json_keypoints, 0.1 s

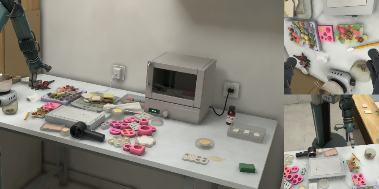R 480 -344 207, 43 -31 -85, -58 63 -52, 105, tips 0 -60 122, 10 59 123, -10 59 123. Camera -1443 -41 818, 87 -38 -33, -38 -92 7
{"arm": {"points": [428.8, -307.1, 308.8, 516.7, -383.2, 239.6, 444.1, -304.8, 174.3], "thumb": [0.0, -60.2, 122.0], "index": [9.7, 59.4, 123.1], "middle": [-9.7, 59.4, 123.1]}}

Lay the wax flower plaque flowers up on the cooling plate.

{"arm": {"points": [428.3, -307.5, 287.1, 516.2, -383.5, 217.8, 443.6, -305.3, 152.6], "thumb": [0.0, -59.8, 121.8], "index": [9.7, 58.9, 123.0], "middle": [-9.7, 58.9, 123.0]}}
